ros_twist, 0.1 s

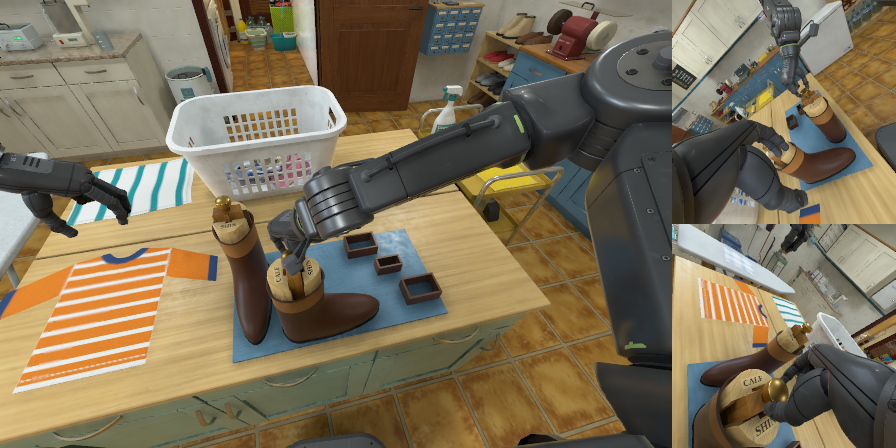R 420 46 320, 0 0 -100, 71 71 0, 15, tips 15 20 105, 13 58 106, 5 37 59, -8 35 53, -18 34 47. L 434 319 419, -1 0 -100, -37 93 0, 52, tips 13 -7 105, 20 -72 105, 6 -72 105, -8 -34 55, -18 -33 50. Base. Head -6 48. Camera 133 -6 716, 66 -7 -74, -10 -100 0

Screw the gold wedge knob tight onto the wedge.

right_twist: {linear: {x: 0.000, y: 0.000, z: 0.000}, angular: {x: 0.00, y: 0.00, z: 0.00}}
right_gripper: {position: 0.020}
right_thumb: {thumb_x: 0.001, thumb_y: -0.021, thumb_z: 0.005}
right_index: {index_x: -0.001, index_y: 0.020, index_z: 0.001}
right_middle: {middle_x: 0.000, middle_y: 0.000, middle_z: 0.000}
right_ring: {ring_x: 0.000, ring_y: 0.000, ring_z: 0.000}
right_little: {little_x: 0.000, little_y: 0.000, little_z: 0.000}
left_twist: {linear: {x: 0.000, y: 0.000, z: 0.000}, angular: {x: 0.00, y: 0.00, z: 0.00}}
left_gripper: {position: 0.052}
left_thumb: {thumb_x: 0.000, thumb_y: 0.000, thumb_z: 0.000}
left_index: {index_x: 0.000, index_y: 0.000, index_z: 0.000}
left_middle: {middle_x: 0.000, middle_y: 0.000, middle_z: 0.000}
left_ring: {ring_x: 0.000, ring_y: 0.000, ring_z: 0.000}
left_little: {little_x: 0.000, little_y: 0.000, little_z: 0.000}
cmd_vel: {linear: {x: 0.000, y: 0.000}, angular: {z: 0.00}}
head: {pan: 0.00, tilt: 0.00}
